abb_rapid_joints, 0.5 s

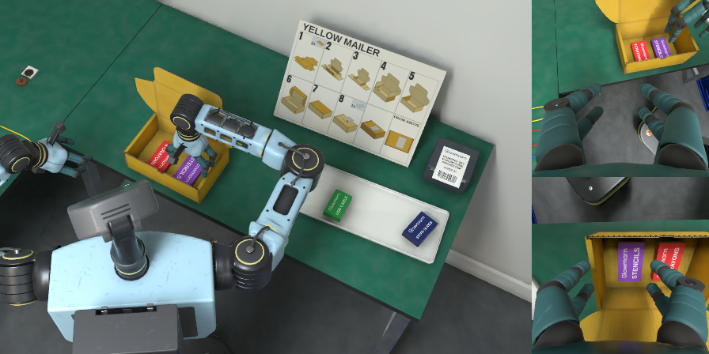R joints 85 36 -83 100 86 -94 7, 472 -115 110, 1 0 -100, 55 84 1, 78, tips 18 -47 131, 19 48 131, -19 47 131, -19 -47 131. L joints 43 70 -31 133 82 -70 99, 453 173 192, 45 -46 -77, -71 -71 1, 50, tips 19 33 131, 19 -33 131, -19 -33 131, -19 33 131. Torso joints 618. Base. Camera -527 -164 1692, 51 -8 -86, -8 -100 4
T_ROB_R: MoveAbsJ [85.1,36.3,-83.1,100.4,86.2,-94.2,6.7], vmax, fine, tool0;
T_ROB_R: g_MoveTo 78.5;
T_ROB_R: Set_thumb [18.4,-47.2,130.9];
T_ROB_R: Set_index [18.6,47.5,131.5];
T_ROB_R: Set_middle [-18.6,47.0,131.1];
T_ROB_R: Set_ring [-18.6,-47.1,131.2];
T_ROB_L: MoveAbsJ [42.6,70.2,-31.5,132.7,81.5,-69.7,99.4], vmax, fine, tool0;
T_ROB_L: g_MoveTo 49.9;
T_ROB_L: Set_thumb [18.5,33.3,130.7];
T_ROB_L: Set_index [18.6,-32.8,131.1];
T_ROB_L: Set_middle [-18.6,-32.9,131.1];
T_ROB_L: Set_ring [-18.6,32.9,131.0];
Set_torso [617.6];
Set_base [0.0,0.0,0.0];

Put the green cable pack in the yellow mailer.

T_ROB_R: MoveAbsJ [83.1,71.8,-77.6,127.7,91.6,-95.9,-1.2], vmax, fine, tool0;
T_ROB_R: g_MoveTo 78.4;
T_ROB_R: Set_index [18.6,47.8,131.4];
T_ROB_R: Set_middle [-18.6,47.3,131.1];
T_ROB_R: Set_ring [-18.6,-47.7,131.2];
T_ROB_L: MoveAbsJ [42.6,70.2,-31.5,132.7,81.5,-69.7,99.5], vmax, fine, tool0;
T_ROB_L: g_MoveTo 50.2;
T_ROB_L: Set_index [18.6,-33.5,131.0];
T_ROB_L: Set_middle [-18.6,-33.0,131.0];
Set_base [0.1,-0.1,0.0];
